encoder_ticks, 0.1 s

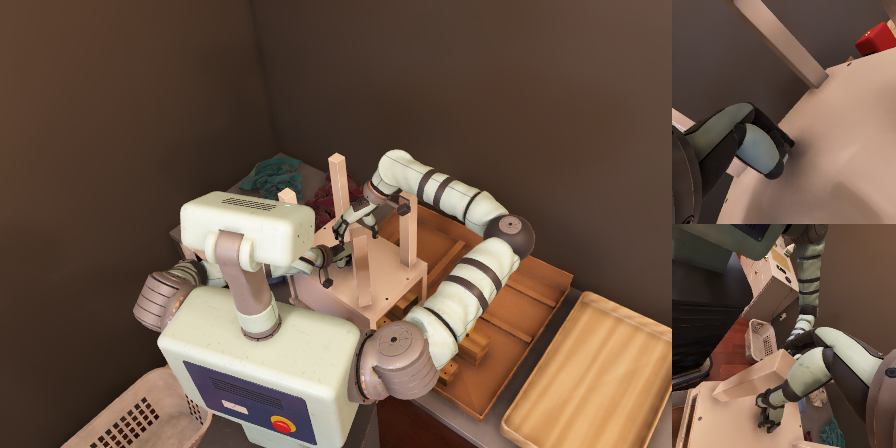R joints 91 49 -73 98 153 -82 -33, 378 -24 489, 0 0 -100, -49 87 0, 67, tips 13 -1 105, 18 79 106, 3 79 106. L joints 38 36 -59 98 16 -44 66, 509 47 243, 36 -21 -91, -78 46 -42, 0, tips 17 -37 68, 14 -43 105, 5 -36 63. Torso joints 420. Base. Camera -427 -367 1373, 65 32 -69, 36 -93 -9
3084,2600,1223,3158,3792,1115,1675,67,13,-1,105,18,79,106,3,79,106,2482,2459,1382,3164,2235,1543,2798,0,17,-37,68,14,-43,105,5,-36,63,420,0,0,2048

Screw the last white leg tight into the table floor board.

3108,2668,1183,3264,3629,1307,1880,67,13,-1,105,18,78,106,3,78,106,2483,2453,1376,3147,2233,1550,2795,0,17,-37,68,13,-44,105,5,-36,63,419,0,0,2048
